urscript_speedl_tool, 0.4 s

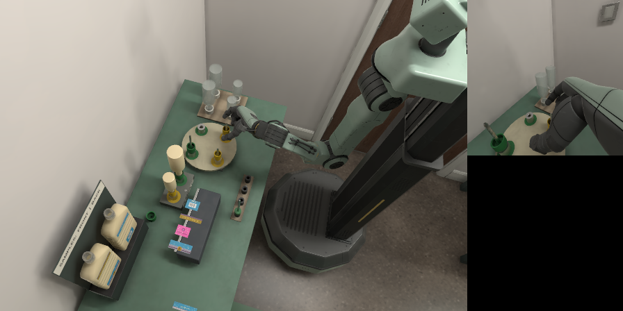R 27 1182 750, -65 76 4, 2 -3 100, 52, tips 20 7 148, 20 105 150, 8 53 89, -14 49 79. Base. Camera 1361, 4 88 47, 100 -5 0

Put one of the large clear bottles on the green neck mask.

speedl(in_tool([0.021, 0.164, -0.005, -0.44, 0.28, 0.44]), a=5)
rq_move(139)
set_thumb([0.000, 0.000, 0.000])
set_index([0.000, 0.000, 0.000])
set_middle([0.000, 0.000, 0.000])
set_ring([0.000, 0.000, 0.000])
set_base([0.000, 0.000, 0.000])
